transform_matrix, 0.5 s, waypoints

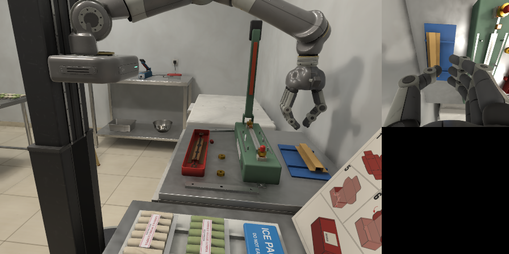R 754 -13 152, 5 0 -100, -100 7 -5, 14, tips 0 -21 176, 30 16 178, 0 17 178, -30 17 178. Base. Camera 471 -794 366, -10 94 -32, 99 11 3
matrix: -0.069 -0.996 0.051 0.754 -0.998 0.069 -0.005 -0.013 0.001 -0.051 -0.999 0.152; gripper: 0.014; thumb: 0.000 -0.021 0.176; index: 0.030 0.016 0.178; middle: 0.000 0.017 0.178; ring: -0.030 0.017 0.178
base: 0.000 0.000 0.000

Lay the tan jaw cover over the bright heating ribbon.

matrix: -0.069 -0.996 0.051 0.788 -0.998 0.069 -0.005 -0.013 0.001 -0.051 -0.999 0.113; thumb: 0.000 -0.020 0.176; index: 0.030 0.017 0.178; middle: 0.000 0.017 0.179
